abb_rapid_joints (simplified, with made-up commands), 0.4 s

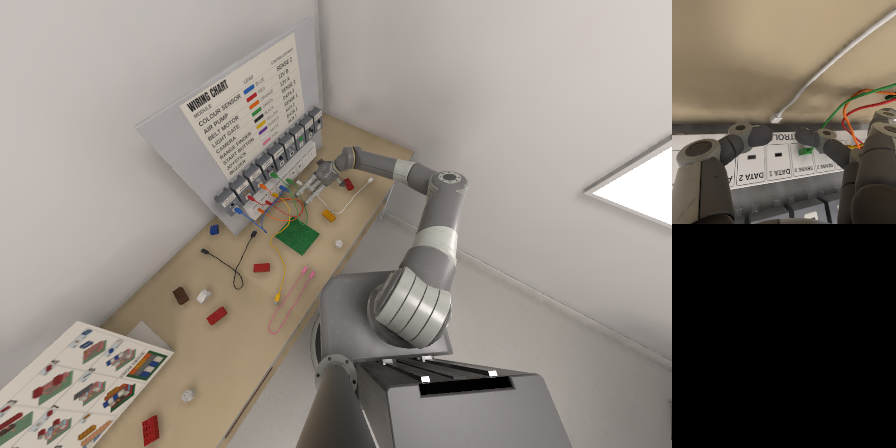R joints 38 100 73 82 -75 42 -140, 710 229 52, 17 68 -71, -92 37 13, 27, tips 0 -26 158, 30 119 162, 0 24 160, -30 125 157. Torso joints 854. Base. Head -4 62. Camera 5 152 924, 47 -3 -88, -7 -100 0
MoveAbsJ [38.3,100.5,72.8,82.4,-74.8,41.9,-140.3], v10, fine, tool0;
g_MoveTo 27.0;
Set_thumb [0.0,-26.3,158.0];
Set_index [30.3,118.9,162.0];
Set_middle [0.0,24.1,160.2];
Set_ring [-30.3,124.8,156.6];
Set_torso [853.7];
Set_base [0.0,0.0,0.0];
Set_head [-4.0,61.9];

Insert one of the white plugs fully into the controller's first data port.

MoveAbsJ [35.8,101.8,73.0,79.3,-74.2,42.3,-142.1], v50, fine, tool0;
g_MoveTo 26.9;
Set_thumb [0.0,-26.1,157.9];
Set_index [30.3,124.4,156.4];
Set_middle [0.0,23.9,160.2];
Set_ring [-30.3,124.9,156.6];
Set_head [-3.9,61.9];
